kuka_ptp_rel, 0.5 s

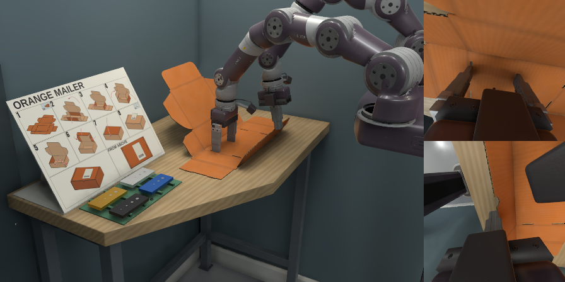R joints -22 40 24 85 6 44 -74, 410 -29 78, -22 -1 -98, 98 1 -22, 0. L joints -14 67 8 64 -1 41 15, 561 67 15, 2 0 -100, 1 -100 0, 93. Torso joints 783. Base. Camera -79 1246 582, 46 -80 -39, -86 -51 1

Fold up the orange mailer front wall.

R: PTP_REL {A1 -4.93, A2 -10.30, A3 9.15, A4 14.39, A5 -2.72, A6 -21.71, A7 6.28}
R: GRIP(0.3)
L: GRIP(94.0)
